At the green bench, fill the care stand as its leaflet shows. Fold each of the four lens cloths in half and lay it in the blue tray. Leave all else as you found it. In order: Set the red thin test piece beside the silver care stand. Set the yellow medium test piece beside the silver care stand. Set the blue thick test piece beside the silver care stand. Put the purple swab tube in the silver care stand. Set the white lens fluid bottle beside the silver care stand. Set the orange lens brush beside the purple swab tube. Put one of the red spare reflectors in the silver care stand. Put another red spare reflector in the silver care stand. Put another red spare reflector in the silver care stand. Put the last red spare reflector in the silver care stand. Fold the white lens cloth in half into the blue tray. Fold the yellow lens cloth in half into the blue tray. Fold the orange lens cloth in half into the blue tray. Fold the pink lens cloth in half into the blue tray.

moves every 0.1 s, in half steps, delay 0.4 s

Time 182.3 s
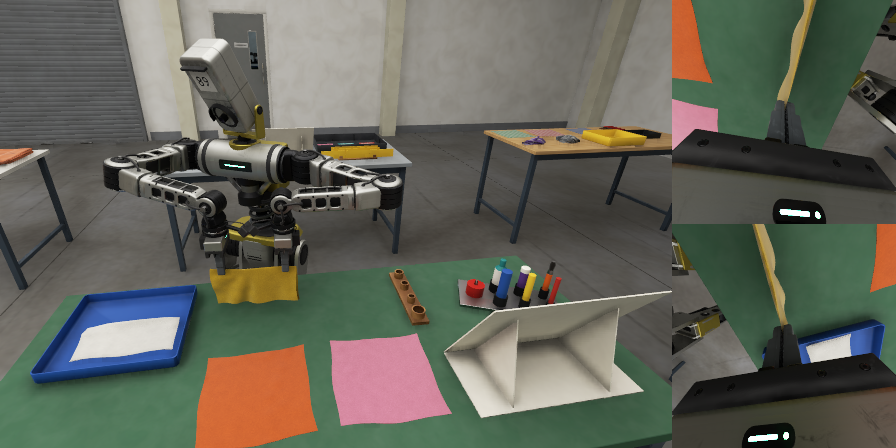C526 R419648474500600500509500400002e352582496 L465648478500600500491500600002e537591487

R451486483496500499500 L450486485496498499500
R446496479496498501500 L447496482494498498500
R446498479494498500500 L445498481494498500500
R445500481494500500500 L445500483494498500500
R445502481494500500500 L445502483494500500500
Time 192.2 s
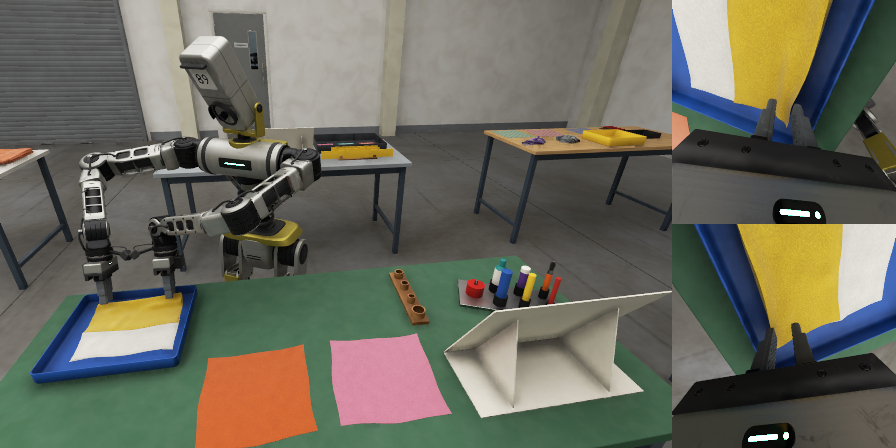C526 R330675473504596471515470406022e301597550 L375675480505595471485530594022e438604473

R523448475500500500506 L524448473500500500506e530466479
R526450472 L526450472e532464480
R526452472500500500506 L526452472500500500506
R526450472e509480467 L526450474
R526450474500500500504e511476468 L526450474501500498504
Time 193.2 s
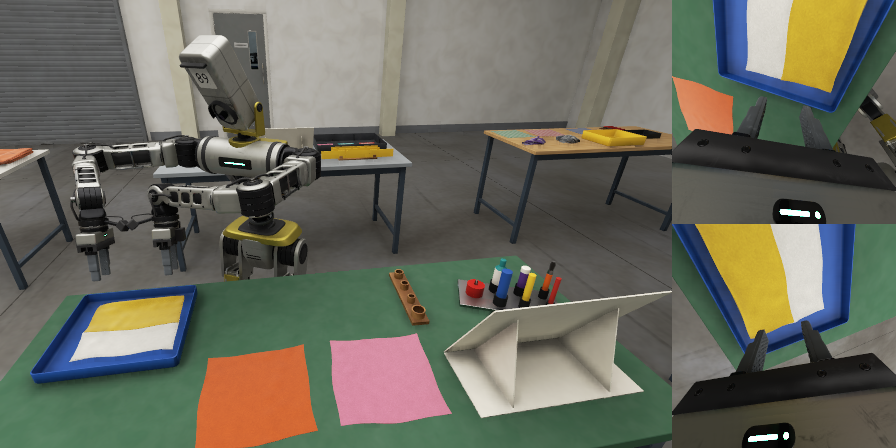C526 R341646462504595471515470406047e303587541 L386646469505595471485530594047e451588464

R501498498500500500503
L500500500
hold
hold
hold
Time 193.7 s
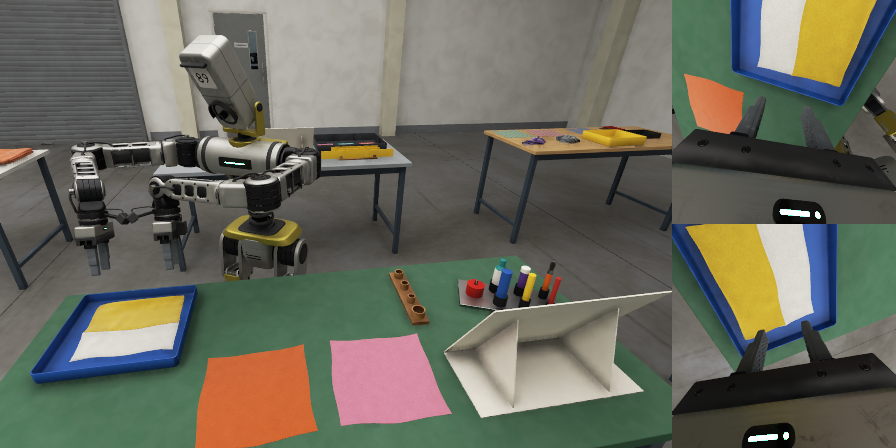C526 R344640458504595470515470406049e305584537 L389640465505596471485530594050e456584462

R514504493500500500497 L512504493500500500497
R530508487498500499493 L528508487498500499493
R547510480496500499500 L547512480496498499500
R561514475496500499495 L558514476496498499495
R568516471496500499500 L565516474496500499500
R570516469494498498495 L568518471494500498495
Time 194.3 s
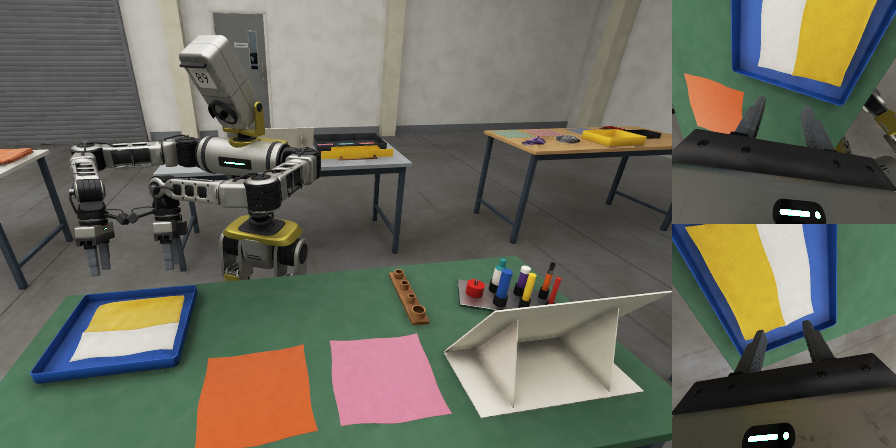C526 R346641457505595470515470406043e306585534 L391640465505595470485530594043e459584461

R572516470494498498500e536502452 L570518471
R572516472494500498495 L568518471496500499495e566500499
R570516471494500500500 L568516471494500498500
R570518471494500500495 L570516471494498498495
R572518470494500498500 L570518471494498498500
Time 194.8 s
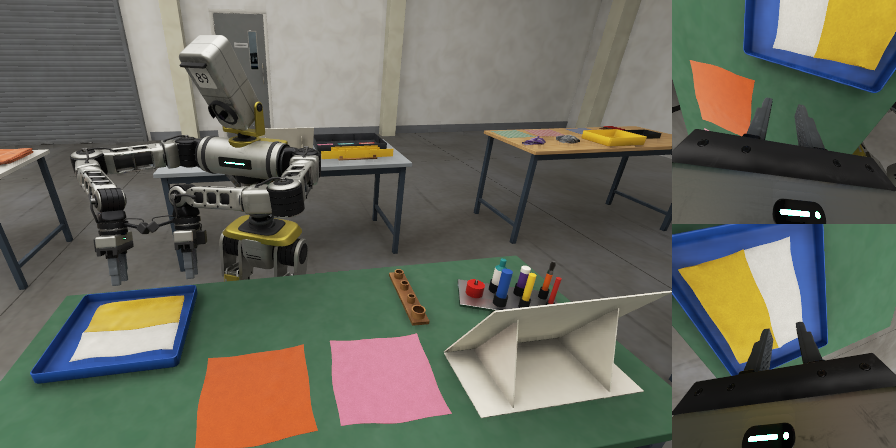C526 R363645450506594466516466407033e314587521 L408645457506594466484534593033e477586459

R572516470494498498495 L568518471494500498495
R570516471 L568516471496500499500
R570516471494500498495 L570516471496498499495
R572518470494500498500 L568518471494498498500
R570516469494498498496e560512469 L568518471494500498496e560500524
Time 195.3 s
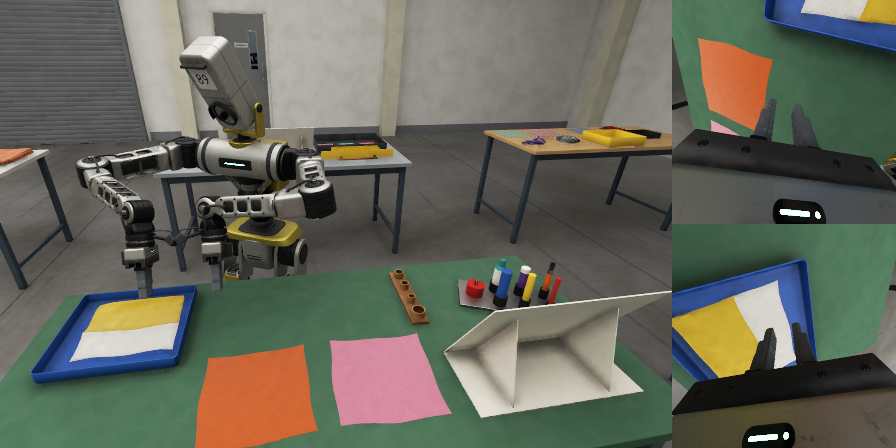C526 R383650441506592462516461409018e327590509 L427650449507592461484539591018e496587461

R570516471494498498500e562506471 L568516471496500499500e560500531
R570518471494500498500 L570516471494498498500e560500531
R570520471494500498500 L570520471494498498500
R568522471494500498491 L566524470496500499491
R562532471 L559536472496500499500
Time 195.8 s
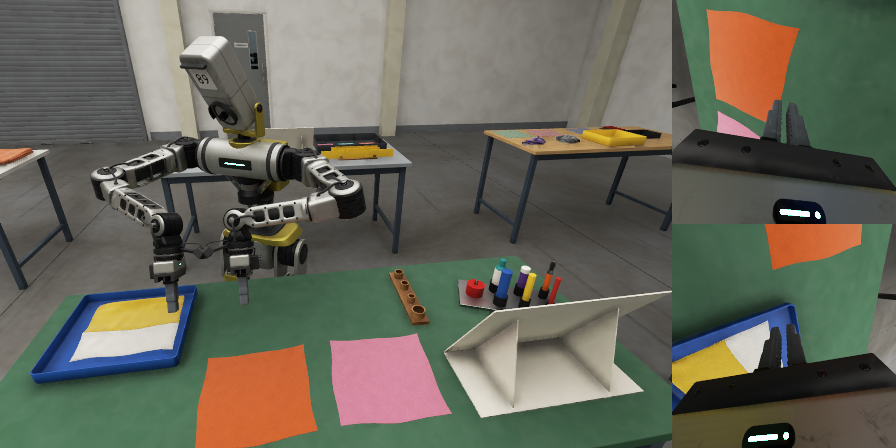C526 R403654433508590457516457411009e344593499 L446654441508590457484543589009e514588468

R555546473496498499500 L553546473
R544558475 L542556476498500499500
R533564478 L533564478
R524564482 L524562482
R516558486 L518556486
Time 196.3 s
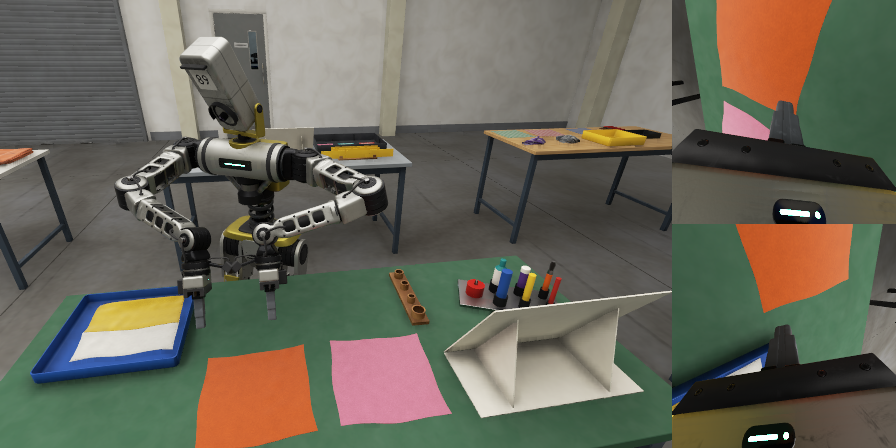C526 R420661426509588454516453413000e360598495 L463661434509588454484547587000e525590475

R511546489 L511544489
R506532491 L508530492e493508496
R503516497 L503514497e495500497
L500504500e497498497
hold
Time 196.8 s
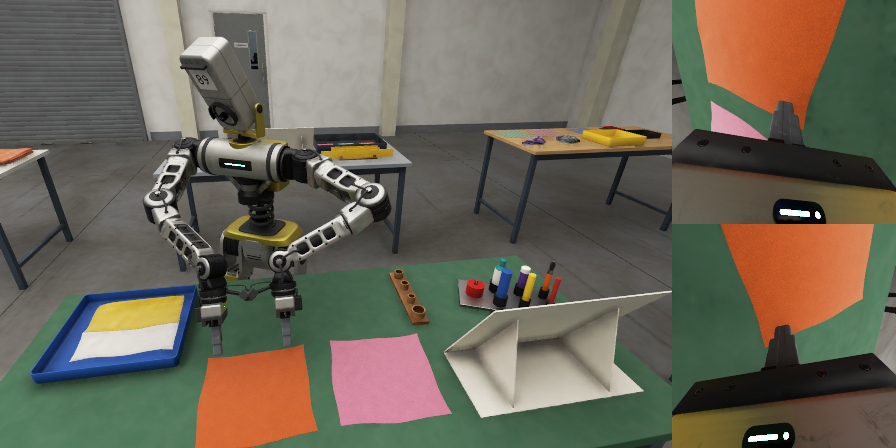C526 R429678420509588453516452414000e378611497 L472678428509588453484548586000e526597477

hold
hold
hold
R500504500 L501504498
R500512500 L501512498
